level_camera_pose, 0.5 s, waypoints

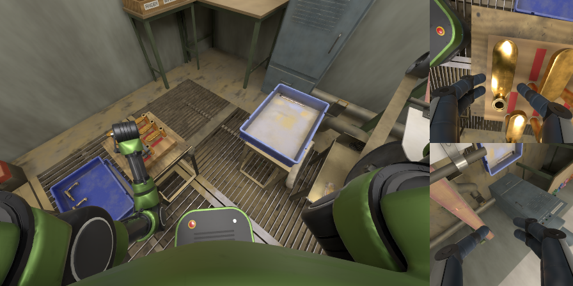R 853 201 399, 11 63 77, -57 -59 57, 40, tips 0 -29 146, 12 28 147, -12 28 147. L -373 649 356, 3 100 0, -78 2 62, 51, tips 0 35 145, 12 -34 147, -12 -33 146. Base. Head -4 58. Camera 1283, 0 85 53, 100 0 0
R713550350511563577443441557040t500500500i500500500m500500500 L407662339503600500422502562051t500500500i500500500m500500500 B500500500 E500500

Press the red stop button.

Ri500499500 L407654339503600500422502562052i500499500 E495499
